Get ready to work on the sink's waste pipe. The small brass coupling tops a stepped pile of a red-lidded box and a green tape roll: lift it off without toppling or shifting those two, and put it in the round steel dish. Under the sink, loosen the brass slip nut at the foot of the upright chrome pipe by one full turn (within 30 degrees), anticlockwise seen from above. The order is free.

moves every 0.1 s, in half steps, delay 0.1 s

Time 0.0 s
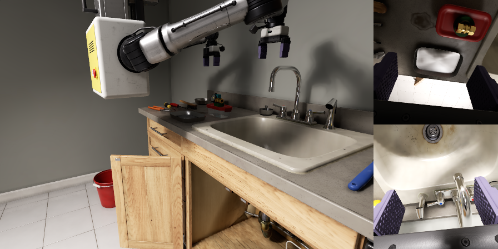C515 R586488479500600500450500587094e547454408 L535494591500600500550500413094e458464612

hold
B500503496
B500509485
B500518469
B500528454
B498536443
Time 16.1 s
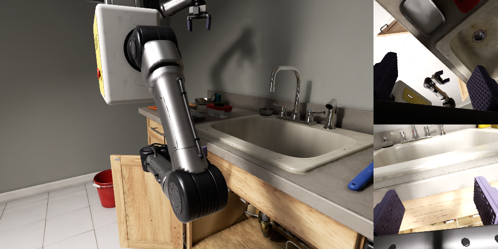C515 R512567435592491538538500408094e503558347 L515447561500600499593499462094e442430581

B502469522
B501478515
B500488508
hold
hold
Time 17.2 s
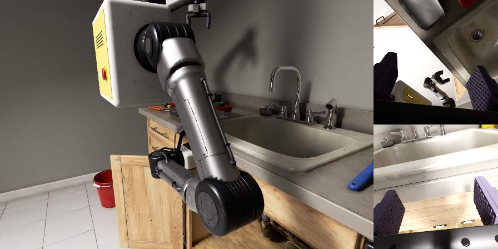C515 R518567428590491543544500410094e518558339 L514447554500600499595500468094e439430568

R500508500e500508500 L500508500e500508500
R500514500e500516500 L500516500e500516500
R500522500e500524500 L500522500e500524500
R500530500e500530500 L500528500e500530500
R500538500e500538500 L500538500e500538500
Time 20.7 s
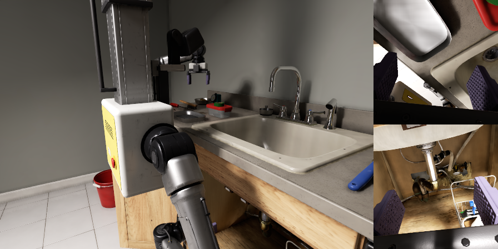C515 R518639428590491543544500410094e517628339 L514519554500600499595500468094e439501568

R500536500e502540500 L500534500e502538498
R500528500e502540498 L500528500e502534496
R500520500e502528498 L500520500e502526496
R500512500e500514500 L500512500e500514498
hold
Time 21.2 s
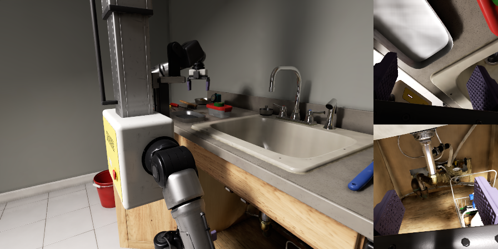C515 R518647428590491543544500410094e518638339 L514527554500600499595500468094e439511568

hold
hold
R511508513500506500484
R526516530500514502500
R544526554500520502500
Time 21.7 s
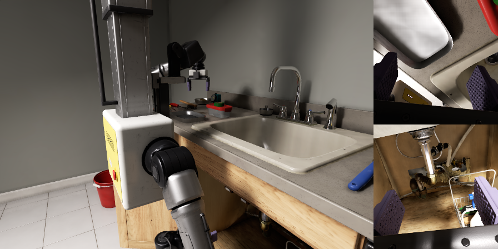C515 R520648430591491541541500409094e517640340 L514527554500600499595500468094e439511568

R557534569500526504500e496542578
R564538575500528504500e493542590
R566540575500528504500e473542588
R568540574500528504500e471536588
R567540571500528504500
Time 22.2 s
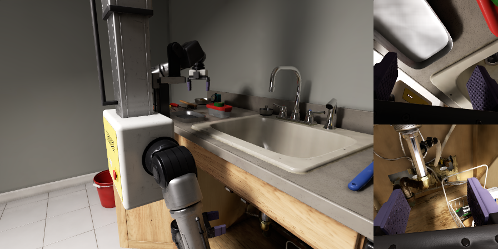C515 R536657448598493518518501402078e514650360 L514527554500600499595500468094e439511568

R573540572500526504500
R577538570500526504500
R579538564500526504500
R582538561500524504500
R586536555500524504500e520488604
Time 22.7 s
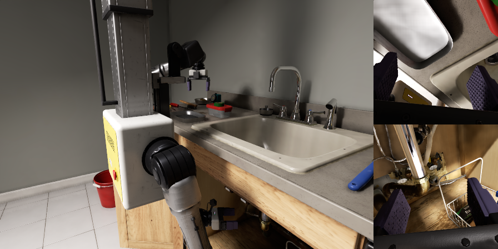C515 R556668466600496492492501400078e512655386 L514527554500600499595500468094e439511568

R590532549500524504500e526480602
R599530540502524504500
R602528528502524504500
R602522510500522504500
R597516496500518504500
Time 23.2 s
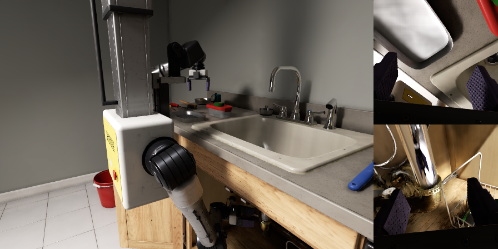C515 R581676477595499470470501405078e519649413 L514527554500600499595500468094e439511568

R579510488500512502500
R555504486500508502500
R527502490
hold
R500502500
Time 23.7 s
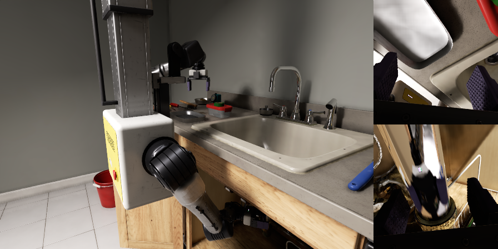C515 R597677474592500462462500408078e526642424 L514527554500600499595500468094e439511568

R500500500500500500460
R502500500500500500460
R502500500500500500460
R500500500
hold
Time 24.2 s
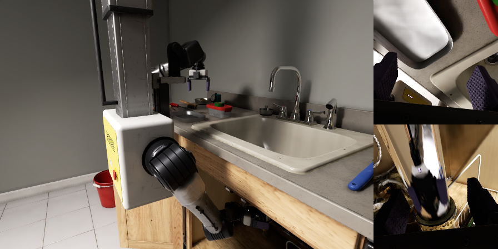C515 R597678474592500462462500408075e526642424 L514527554500600499595500468094e439511568

R500500500500500500460
R500500500500500500460
R500500500500500500460
R498500496500500500490
R498500496500500500490
R498500496500500500490
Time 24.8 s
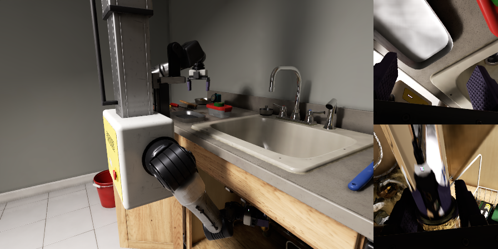C515 R597678475592500462462500408049e526642424 L514527554500600499595500468094e439511568

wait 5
R500500498500492500500
R500500500500484500500
R502500502500472500500
R502500502500464498500
R502500502500458498500
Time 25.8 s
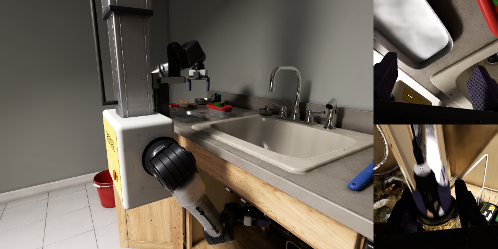C515 R597678475596501471471500404049e527644419 L514527554500600499595500468094e439511568

R502500502500458498500
R500500502500460498500
R500500502500460498500
R500500502502458498500
R500500502502456498500
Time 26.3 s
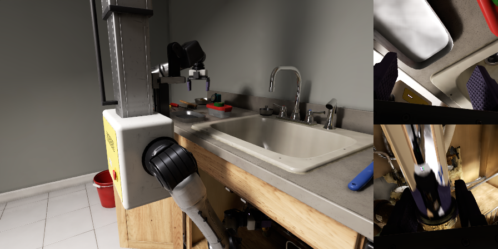C515 R597678477600501505505499400049e531647401 L514527554500600499595500468094e439511568

R498500502502450498500
R498500502502442498500
R496500502502438498500
R496500502502436500500
R496498502502436500500e560452449
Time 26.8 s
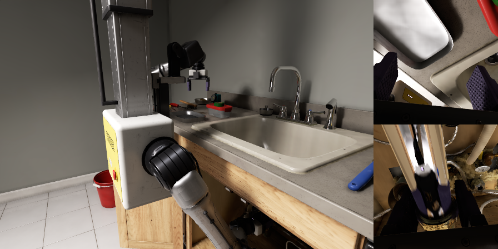C515 R597678479587500550550499413049e540643383 L514527554500600499595500468094e439511568

R496498500502440500500
R496500498500450502500
R498500496500464502500
R500500494500480502500
hold
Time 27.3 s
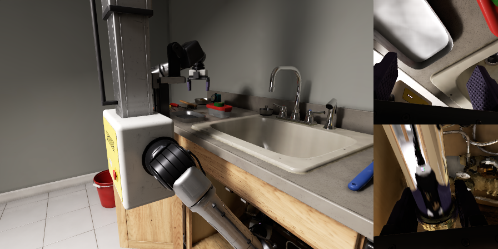C515 R595678480554500584584500446049e553632375 L514527554500600499595500468094e439511568

hold
hold
R503500492500500502519
hold
hold
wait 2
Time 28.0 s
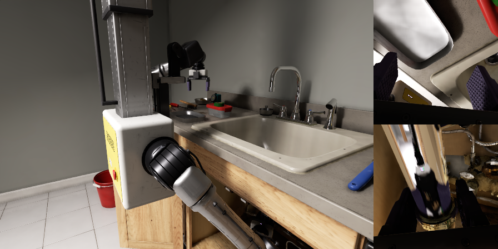C515 R595678480551500586586500449056e554631375 L514527554500600499595500468094e439511568

hold
R498500504500508500500
R500500502500522500500
R500500500502540500500
R500498498502556500500
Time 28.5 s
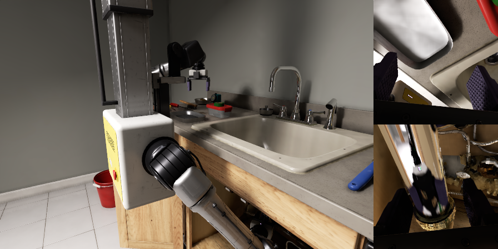C515 R596677479557500582582500443068e551633375 L514527554500600499595500468094e439511568

R502500496500568500500
R504500494498572500500e441546564
R507500492500574500500
R507500490500574500500
R503502490500572500500
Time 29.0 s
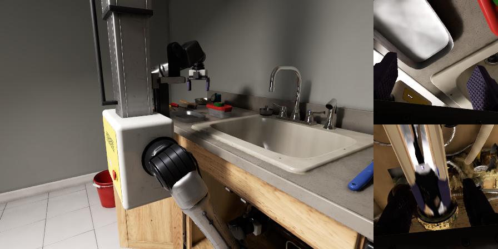C515 R597677478593500537537500407068e536645388 L514527554500600499595500468094e439511568

R499500490500572500500
R499498492500574500500
R498498494500574500500
R498498496500566498500
R496496496500550498500
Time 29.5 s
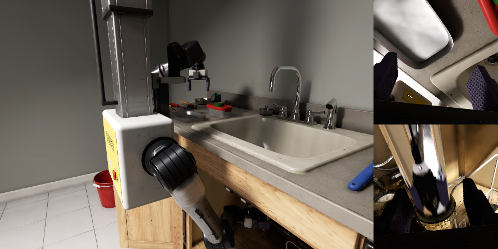C515 R597678475596501472472500404068e526645418 L514527554500600499595500468094e439511568

R496496496500532500460
R498498496500514500460
R500500498500504500460
R500500500500500500460
R500498500500500500460
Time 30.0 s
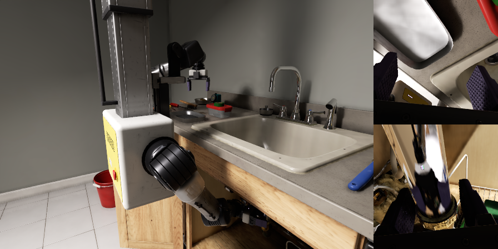C515 R596678474586500448448500414055e525636435 L514527554500600499595500468094e439511568

R500498500500500500460
R500498500500500500490
R500498500500500500490
R500498502500492500490
R502498502500478500500
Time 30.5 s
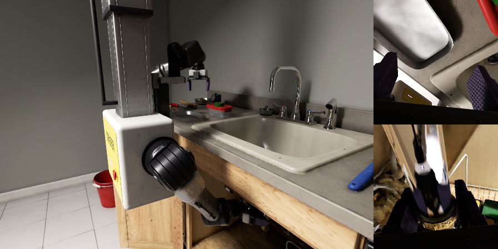C515 R596678474586500448448500414049e525636435 L514527554500600499595500468094e439511568

R504498504500460498500
R504498506500442498500
R503498508500432498500
R503498508502428498500
R501498508502428498500e544502379
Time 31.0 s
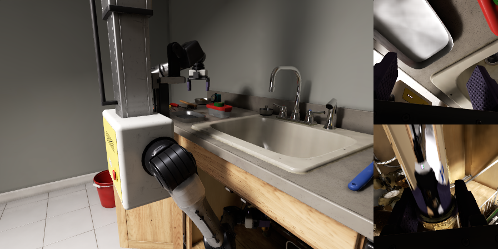C515 R597678476600501492492499400049e526647411 L514527554500600499595500468094e439511568

R499498508502428498500
R499498508502428498500
R497498508504428498500
R497496508504428498500
R495496508504428500500
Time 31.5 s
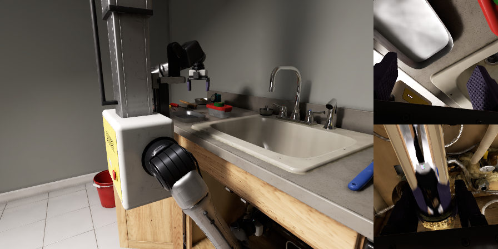C515 R596678479583500556556499417049e539643383 L514527554500600499595500468094e439511568

R496498506502438500500
R496498504502452502500
R498498502500470502519
R500498500500486502500
hold
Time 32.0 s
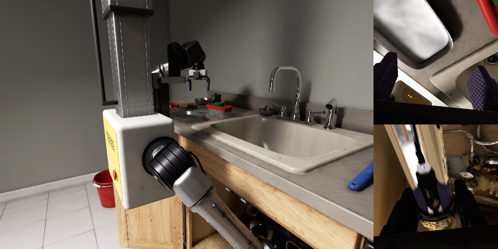C515 R595678480551500586586499449049e552632375 L514527554500600499595500468094e439511568

hold
hold
hold
hold
hold
R500500500500508500500
